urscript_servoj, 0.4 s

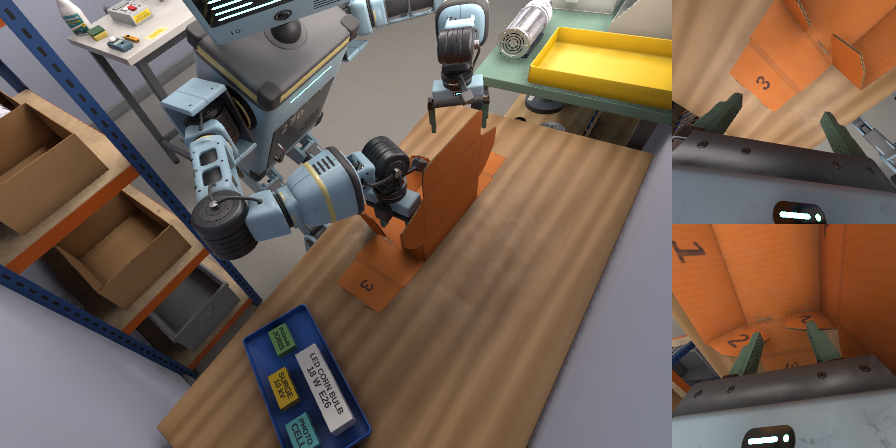R joints 127 39 -94 104 91 -86 -24, 521 -169 84, 4 1 -100, 100 -1 4, 61. L joints 131 38 -91 109 92 -90 8, 502 156 123, 8 0 -100, -89 -46 -8, 110. Torso joints 309. Base. Camera 828 -565 776, -50 38 -78, 77 60 -20
servoj([2.2242, 0.6776, -1.6401, 1.8137, 1.5862, -1.5073, -0.4245]) # right
rq_move(114) # right
servoj([2.2789, 0.6684, -1.5856, 1.9038, 1.6060, -1.5765, 0.1397]) # left
rq_move(1) # left
set_torso([0.309])
set_base([0.000, 0.000, 0.0000])

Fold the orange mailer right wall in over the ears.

servoj([2.1866, 0.6642, -1.6594, 1.7765, 1.5917, -1.4942, -0.4494]) # right
servoj([2.2511, 0.4777, -1.5837, 1.8774, 1.5598, -1.5434, -0.1548]) # left
set_torso([0.316])
set_base([0.000, 0.000, -0.0001])
